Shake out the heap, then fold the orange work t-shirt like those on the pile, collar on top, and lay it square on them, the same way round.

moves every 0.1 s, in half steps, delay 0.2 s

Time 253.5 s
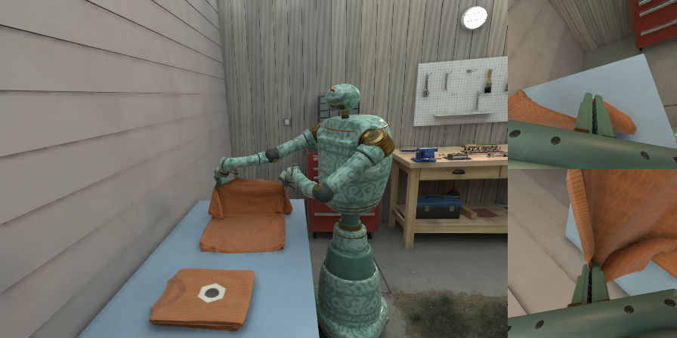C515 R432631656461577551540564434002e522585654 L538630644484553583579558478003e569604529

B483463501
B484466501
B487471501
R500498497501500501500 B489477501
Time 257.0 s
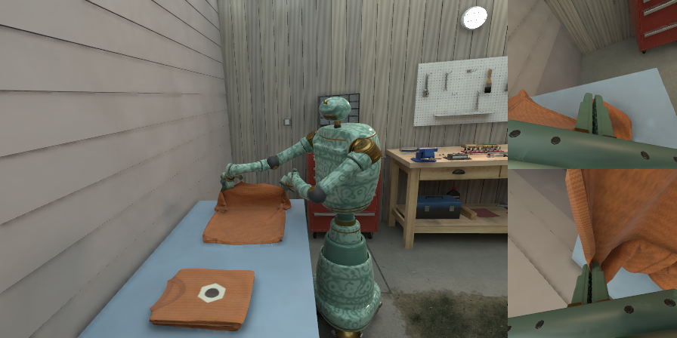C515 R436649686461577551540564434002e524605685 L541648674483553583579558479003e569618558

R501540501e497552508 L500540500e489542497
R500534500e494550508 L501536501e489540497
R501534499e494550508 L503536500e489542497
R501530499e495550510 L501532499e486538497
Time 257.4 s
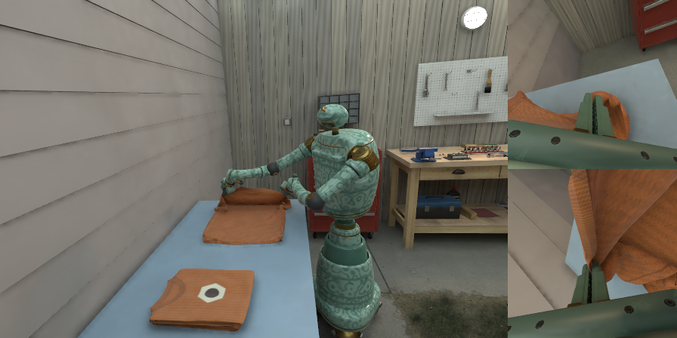C515 R436658686461577551540564435002e523617687 L541657674483553583579558479003e567627557

R501518501e494542508 L500520500e483530497
Le490512498
L503498500
R501496499
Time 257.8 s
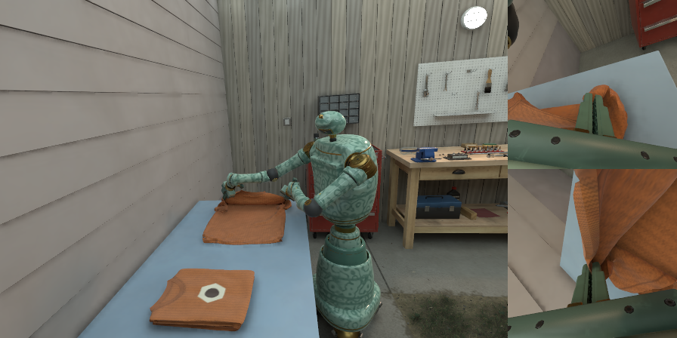C515 R435663686461577551540564435002e522628690 L541662674484553583579558479003e563635557

R501500499
hold
hold
hold
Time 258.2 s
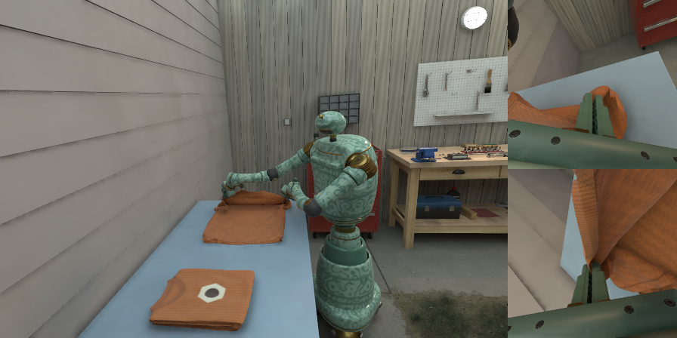C515 R436663686461577551540564435002e522627689 L542662674484553583579558479003e563635557

B499497500
B495490500
B489481499
B484473499
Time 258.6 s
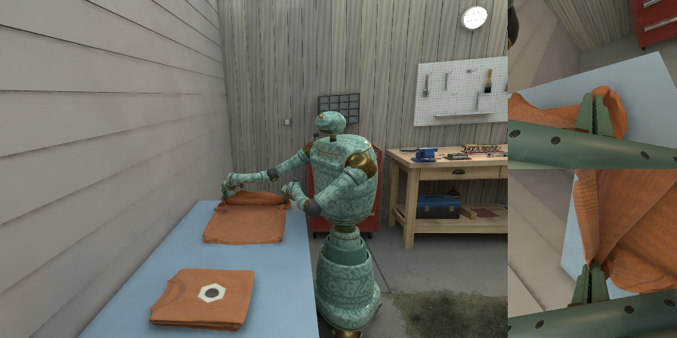C515 R436663686461577551540564435002e522628690 L542662675484553583579558479003e563635557

B482469499
B483470499
B486474499
B490482499
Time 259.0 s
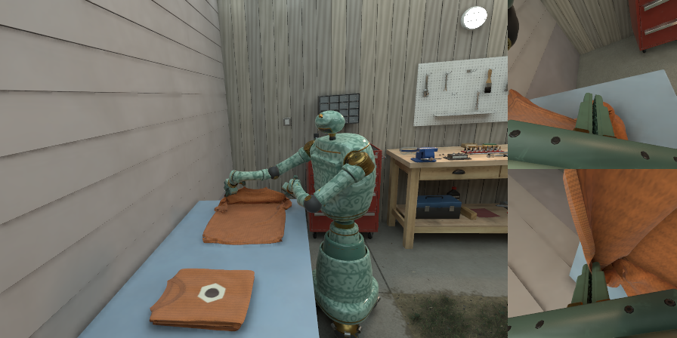C515 R439663703461577551540564434002e526628706 L545662691484553583579558478003e566635573

B495492499
hold
hold
hold
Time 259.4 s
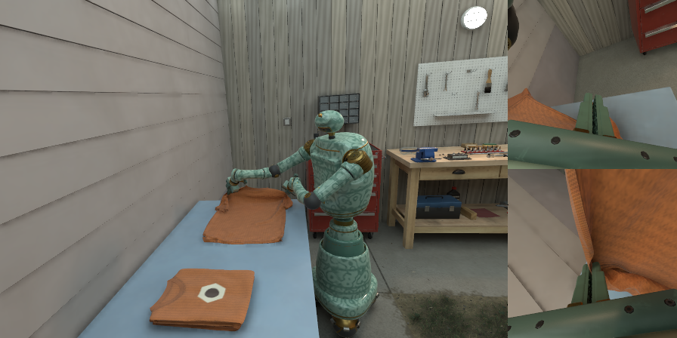C515 R440663709461577551540564434002e527628712 L546662696484553583579558478003e567635579

hold
hold
hold
hold
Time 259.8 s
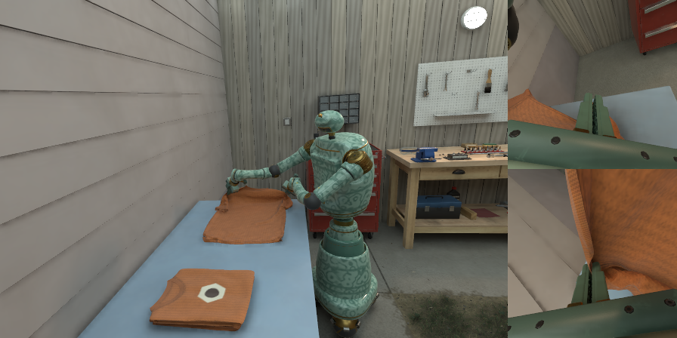C515 R440663709461577551540564434002e527628711 L546662696484553583579558478003e567635578

hold
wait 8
R501500501496500501500 L500500500497498500500
R501504501491502503500 L500504500496498498500
R501506501486504505500 L501506501492498497500
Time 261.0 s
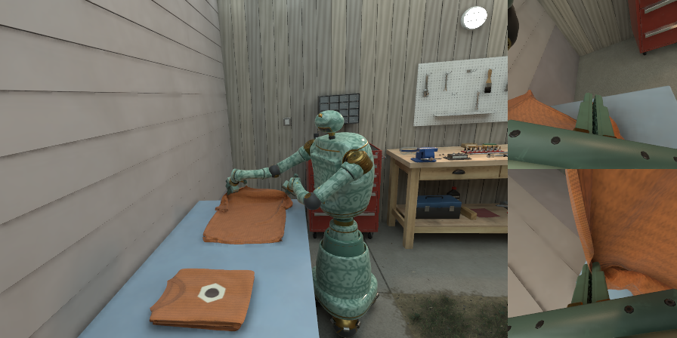C515 R440663708461577551540564434002e527628711 L546662696484553583579558478003e567635578

R503510500481504507500 L501510501489496497500
R501512501477504508500 L503512503487494495500
R501512501474504508500 L503514503486494494500
R501512501473506506500 L501514501483496494500
